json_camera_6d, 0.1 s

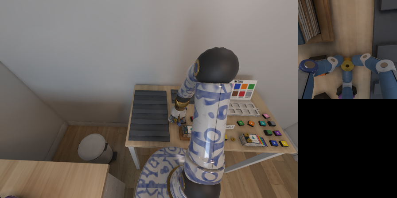R 175 138 823, 1 62 78, -80 -47 38, 18, tips 0 -17 146, 15 8 145, -15 8 146. Base. Camera 743, 0 -63 -78
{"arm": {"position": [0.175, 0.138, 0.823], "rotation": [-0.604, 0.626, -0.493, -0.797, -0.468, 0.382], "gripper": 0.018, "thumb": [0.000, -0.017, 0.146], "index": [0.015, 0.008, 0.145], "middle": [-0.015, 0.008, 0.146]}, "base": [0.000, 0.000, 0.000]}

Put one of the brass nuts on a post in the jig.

{"arm": {"position": [0.174, 0.139, 0.825], "rotation": [-0.604, 0.627, -0.493, -0.797, -0.470, 0.380], "gripper": 0.003, "thumb": [0.000, -0.010, 0.143], "index": [0.007, 0.004, 0.142], "middle": [-0.007, 0.004, 0.142]}, "base": [0.000, 0.000, 0.000]}
